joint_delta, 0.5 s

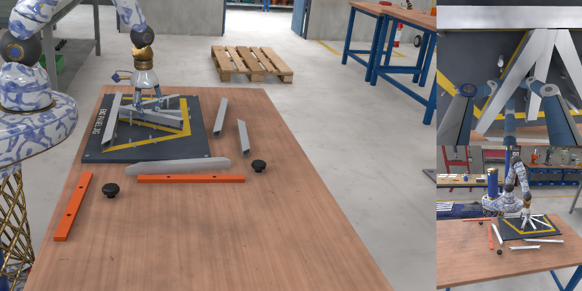R joints 50 24 19 129 -13 26 -31, 367 -187 62, 6 1 -100, 98 17 6, 32, tips 0 -22 146, 22 13 148, -20 14 147. Torso joints 576. Base. Camera -687 -1162 604, 76 49 -42, 56 -82 6

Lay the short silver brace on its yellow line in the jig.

R484517486504488478514485t500521489i487485492m513486493 B500500500
